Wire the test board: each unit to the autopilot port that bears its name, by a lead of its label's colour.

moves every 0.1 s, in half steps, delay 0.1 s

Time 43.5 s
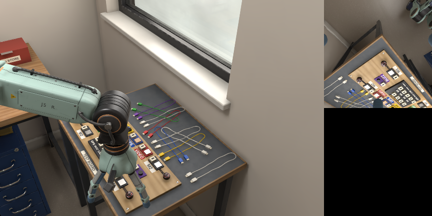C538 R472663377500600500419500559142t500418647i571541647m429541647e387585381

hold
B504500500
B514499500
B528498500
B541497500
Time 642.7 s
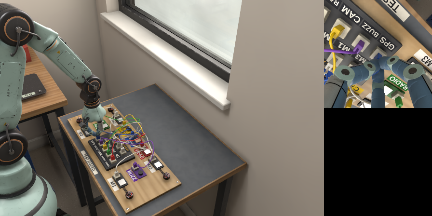C538 R430716489500600500433500574000t500496646i508504648m494504648e393583454

R504516499
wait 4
R504514500
R503514501
R502516499
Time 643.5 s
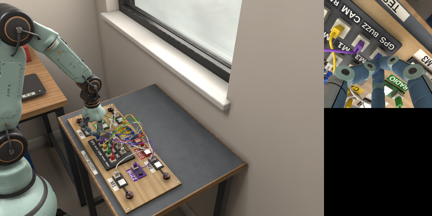C538 R430716489500600500433500574000t500496646i508504648m494504648e393583454

hold
R503514497
hold
R503516497
hold
R504516499
hold
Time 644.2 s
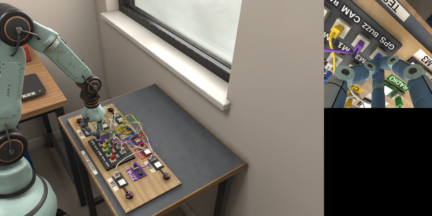C538 R430716489500600500433500574000t500496646i508504648m494504648e393583454

hold
R502510499t500513491i478488485m521487484
R502506499t500502496i489495492m509494492
R499504498t500490500i503503498m496502498
R500500500t500486501i508506499m491505499
R500496500t500486502i509506500m490506500
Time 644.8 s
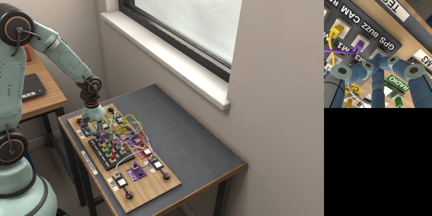C538 R430716489500600500433500574002t500492645i509504646m492505646e393583454

R500494500t500490501i506504501m493504501
R500490500t500498500
R500484500
R502466499
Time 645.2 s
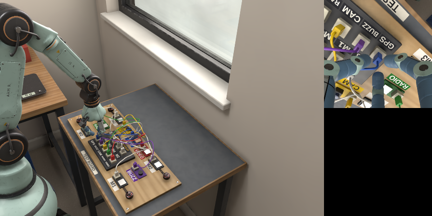C538 R430715489500600500433500574022t500480647i516509646m484509647e392583453

R504448499500502500500t500501500
R507438497500508500500
R513438495500514500500
R517448494501524502500
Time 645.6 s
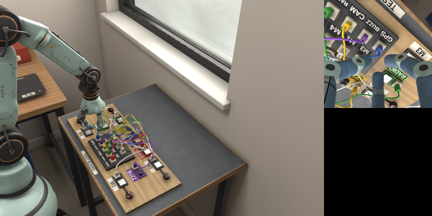C538 R431704488500600500435500576021t500481646i516509646m484509647e386580447

R519460493499532503500
R521468494498532501500
R521476494500526500500
R516484496500518500500
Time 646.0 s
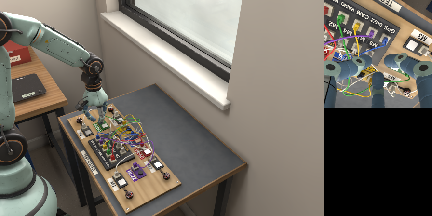C538 R435695487500600500452500588021t500482646i516509646m484509647e383579443

R509492496500512500500
R504496499
hold
R500500500
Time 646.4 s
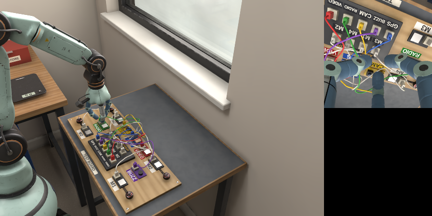C538 R438692486500600500461499592021t500482646i516509646m484509647e382579443

hold
R500502500t500505500i496498500m504497500
R501504502500496500500
R501508502500490500500t500505500i496498500m505497500
R503512503500480500500t500505500i496497500m505497500
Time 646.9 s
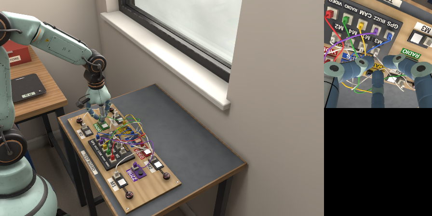C538 R438693487500600500459500591014t500486646i513508647m487507647e383579443

R505518507500474500500t500505500i496497500m505497500
R505522507499470498500t500505500i496497500m505497500
R505522507499468498500t500505500i495498500m505497500
R505520507500468500500t500505500i495498500m505498500
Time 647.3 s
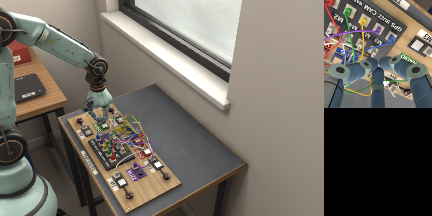C538 R439697488500600500438500579001t500492647i508505647m493504648e386580446

R504522505500468500500i495497500m504498499
R504522505500468500500t500504498i495497497m507496496
R504522505500468500500t500505497i494496496m507495496
R504522505500468500500
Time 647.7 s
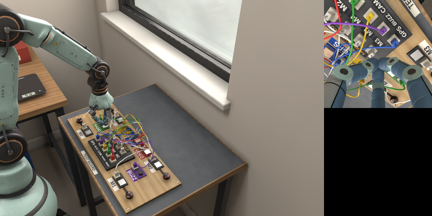C538 R440701489500600500423500564000t500493647i507504648m494504648e389581448

R504524505500468500500t500506498i494496497m507495496
R503532503500476500500
R504540505502486499500
R504542505m507496496
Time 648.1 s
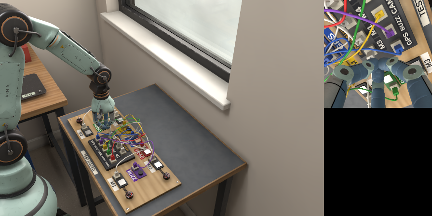C538 R440708490500600500411500546000t500494648i507504648m494504648e393582452

R506536504t500505497i495497497
R506524504500500500500t500504497m506496496
R505514502
R503506501t500507496i491495495m510494494
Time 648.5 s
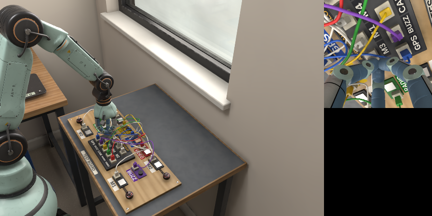C538 R442715491500600500411500545000t500493647i507504647m494504648e398585456

Rt500512494i485491491m516490490
Rt500515492i482489488m520488487
Rt500515492
hold
R500508500
R500514500i482490488
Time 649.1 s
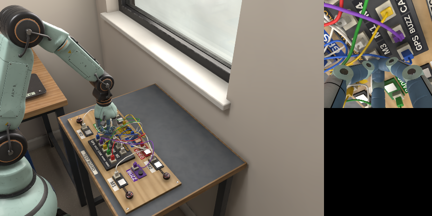C538 R442715491500600500411500545000t500494647i506504647m495504648e399586457

R502518499t500513493i485491490m516490489
R502518499t500508496i490494494m510493494
R502516499t500507497i491495495m509494495
R502516499i491495495
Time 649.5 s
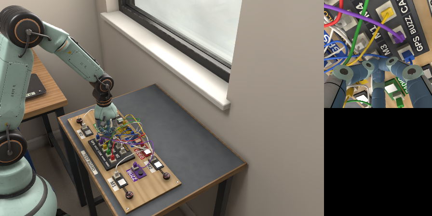C538 R442716491500600501411500545000t500494647i507504647m495504647e399586457

R501514497t500509496i489495494m510493495
Rt500510495i488494493m510493494
R501514497t500511494i487494492m512492493
Rt500512494i486493491m513491492
R501512497i485492491m514490492
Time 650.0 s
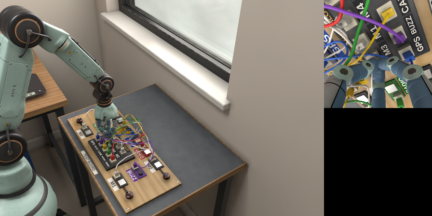C538 R442716491500600501411500545000t500494647i507503647m496504647e399586457

Rt500513493i484492490m515490491
Rt500514492i483491489m516489489
Ri482491488m517489488
Rt500515492i481490488m518488488
hold
R499510498
R499504498
R499496498t500515491
R499486498i482490488
R497474497i482490487
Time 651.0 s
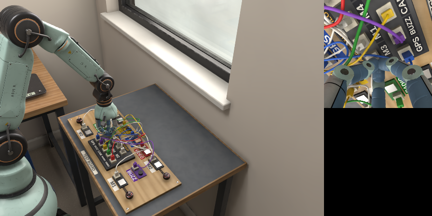C538 R442715491500600500411500545000t500494647i506503647m495504648e399586457

R497460493
R504452488
R514450480
R522454468
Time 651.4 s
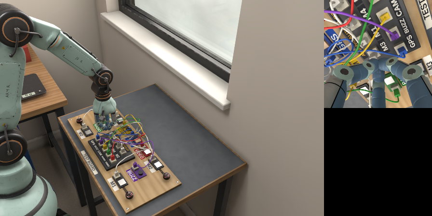C538 R443706488500600500411500545000t500494647i506503647m495504648e394583452

R531478456t500511494i486492491m514491490
R534508455t500504497i494497496m506496496
R528538466t500503498i495498497m505497497
R515556477
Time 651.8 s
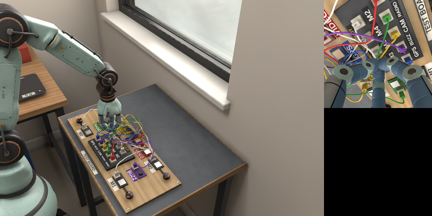C538 R449704480500600501411500545000t500493647i507504647m495504648e393582449

R507550489
R502534495t500507497i492496495m509494495
R500520496t500512494i486492491m515491490
R502514493t500515492i482490488m519488487
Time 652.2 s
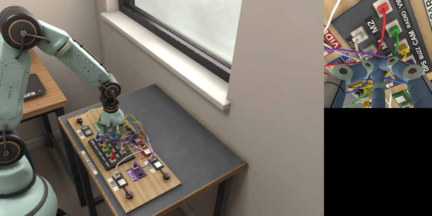C538 R451713477500600500411500545000t500494647i507504647m495504648e400584452

R505508490i482490488
R507506489t500514492
R509506495t500514492
R508506499
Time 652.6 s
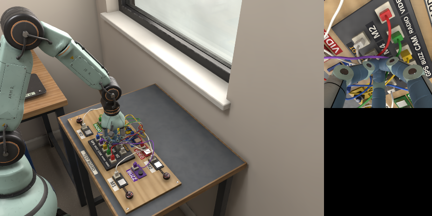C538 R452715475500600500411500545000t500495647i507504647m495505647e401585452

Ri482489488
hold
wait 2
R503504501
R503510501
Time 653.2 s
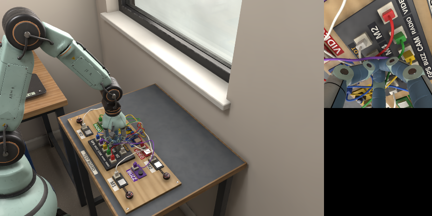C538 R452715475500600500411500545000t500495647i507504647m495505647e402585453

R503514501
R502516499
R502516499
R502516499
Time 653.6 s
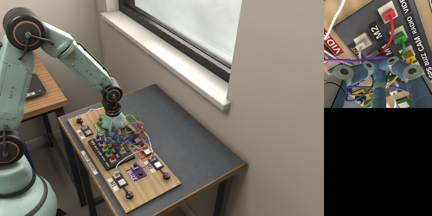C538 R452716476500600500411500545000t500495647i507504647m497505647e403586453

hold
hold
hold
hold
hold
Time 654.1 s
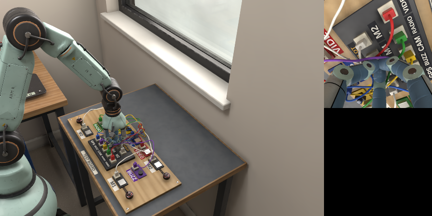C538 R452716476500600500411500545000t500495647i507504647m497505647e403586453

hold
R502514499
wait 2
R501506497
R501496497
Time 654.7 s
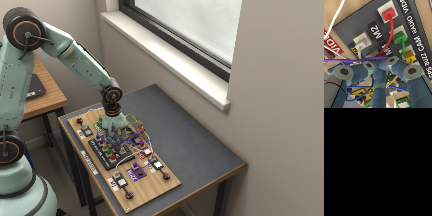C538 R452716476500600500411500545000t500495647i507503647m496505647e403586453

R501484497
R499472498
R497460497
R496452495
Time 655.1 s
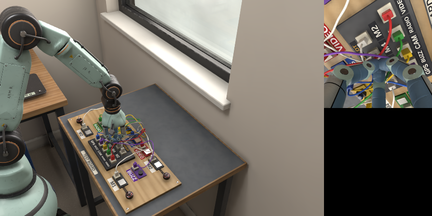C538 R452711475500600500411500545000t500495647i507504647m496505647e400584452

R494446485
R492446473
R489464455
R487486443t500512494i485492491m515489490
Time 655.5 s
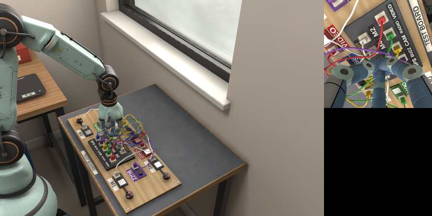C538 R451700471500600500411500545000t500495647i507504647m496505647e391581446

R484512442t500504498i494497497m506495496
R487530447t500503498i495498497m505496497
R492546460
R495556476
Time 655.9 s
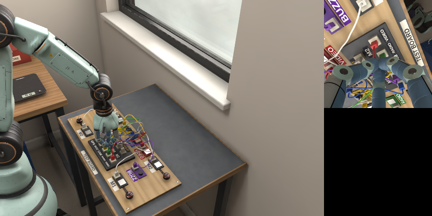C538 R448705458500600501411500545000t500493647i508504647m495505648e389580444

R501552491
R503542501
R504528505
R505516502
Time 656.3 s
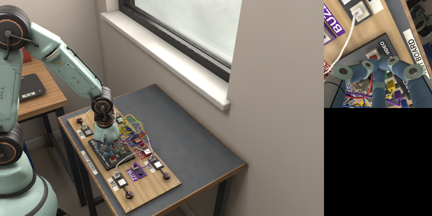C538 R448714457500600500411500545000t500493647i508504647m495505648e396582446

hold
R501502502t500509495i489494493m511493492
Rt500513492i483490488m517489487
R500500500t500514492i482490488m518488487
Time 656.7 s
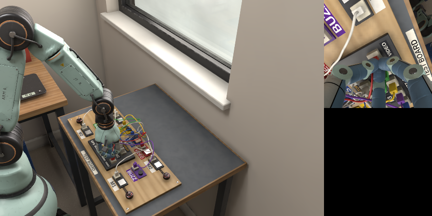C538 R449715457500600500411500545000t500494647i507504647m495505647e398583447

hold
R502506499
R503512501t500514492i482490488
R503516501m517488488
R503518501
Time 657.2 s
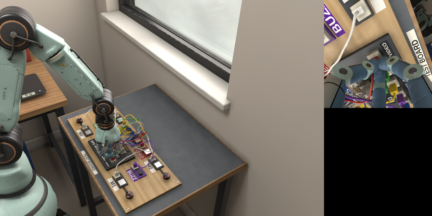C538 R449716457500600500411500545000t500494646i508503647m497504646e399583447

hold
R500514500
hold
R499514498
R499512498
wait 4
R497504499
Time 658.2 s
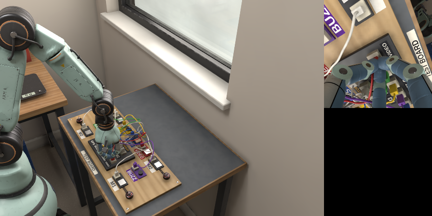C538 R449716457500600500411500545000t500494646i508502647m498504646e399583447

R497496499
R500484500i481491488
R500470500
R500456500
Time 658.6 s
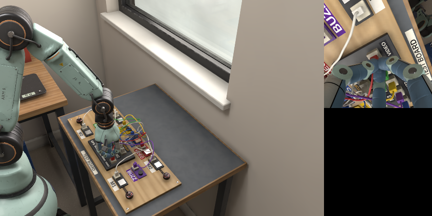C538 R448714457500600500411500545000t500494646i507503647m497505647e397582447

R500444500
R500434500
R500432500
R500458500
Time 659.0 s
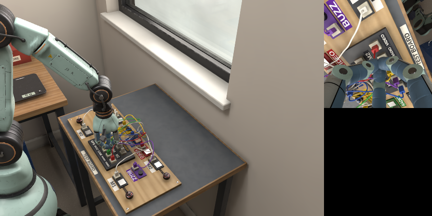C538 R448700457500600500411500545000t500494646i507503647m497505647e387579443

hold
R503500501t500512494i484493490m514490490
Rt500505498i493497497m505495497
R500494500t500503499i495498498m503496498
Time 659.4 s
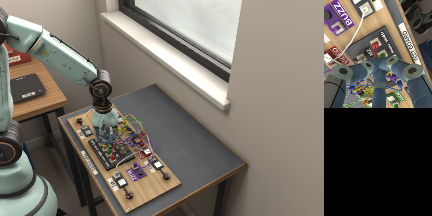C538 R449697457500600500411500545000t500494647i508503647m496505647e384579442

R502468499497500499500t500485505i511507504m487506505
R509440496494500500500t500451507i541524506m456524507
R526422495492500501500t500431500i560536500m437535500
R541416491489500500500t500442494i552530495m447530494
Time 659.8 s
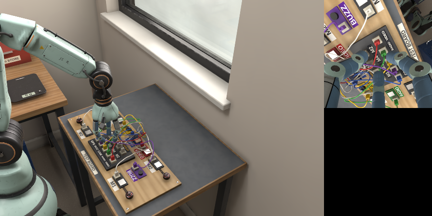C538 R450688457500600497411501545056t500462655i531517654m471518655e380578441

R553428487489500500500i529518492
R556448485492500501500t500489496
R545468489494500500500t500498499m496502498
R529484493t500500499
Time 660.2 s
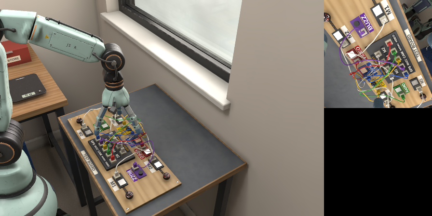C538 R461673454500600491411504545142t500418647i570540647m430541647e382578441

R514494497
hold
R500500500
hold
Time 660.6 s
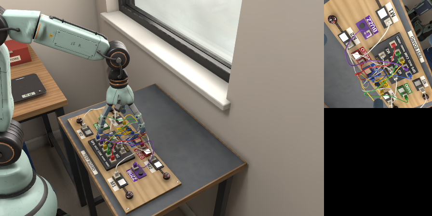C538 R464672453500599490411505545142t500418646i571541647m429541647e384579442

hold
hold
hold
hold
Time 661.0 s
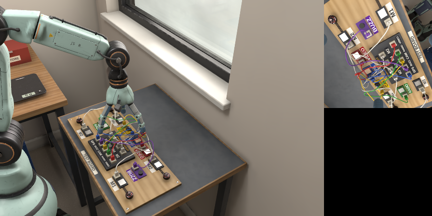C538 R464672453501599490411505545142t500418646i571541647m429541647e384579442

hold
hold
hold
hold
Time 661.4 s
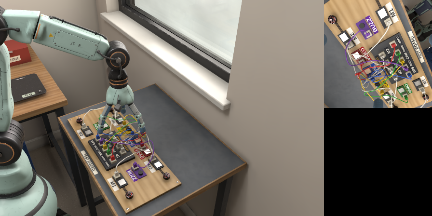C538 R464672453501599490411505545142t500418646i571541647m429541647e384579442

done
